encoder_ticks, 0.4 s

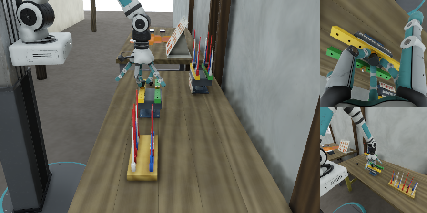R joints 16 26 121 0 33 -75, 488 -122 152, 0 0 -100, 51 86 0, 34, tips 0 -25 147, 105 -34 136, 15 20 146, -15 20 147, -113 -36 129. Torso joints 714. Base. Camera 361 -1269 561, 16 89 -42, 98 -17 2
2230,2344,3423,2049,2424,1193,34,0,-25,147,105,-34,136,15,20,146,-15,20,147,-113,-36,129,714,0,0,2048

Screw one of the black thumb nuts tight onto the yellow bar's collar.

2229,2345,3420,2048,2428,650,34,0,-25,146,110,-36,131,15,20,146,-15,20,147,-113,-36,129,714,0,0,2048
